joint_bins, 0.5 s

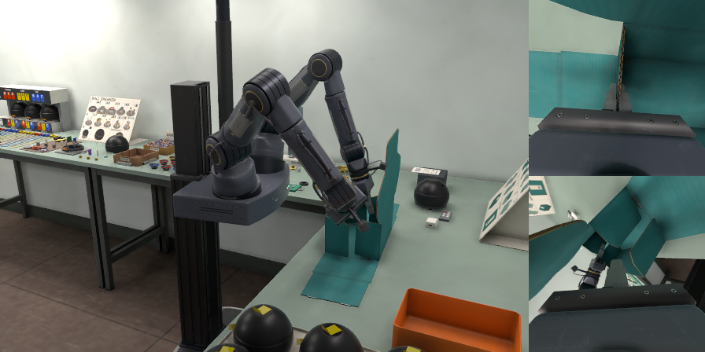R joints 33 41 10 102 33 55 -6, 441 -188 943, 6 82 -57, -67 -39 -63, 0. L joints -37 59 -33 114 -53 -5 67, 474 104 846, 35 -3 -94, -9 -100 0, 2. Torso joints 574. Base. Camera 600 -1501 1475, -30 91 -30, 95 31 -1

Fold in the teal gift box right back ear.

105 126 136 133 106 96 100 0 128 128 128 128 128 128 128 0 128 128 128 128
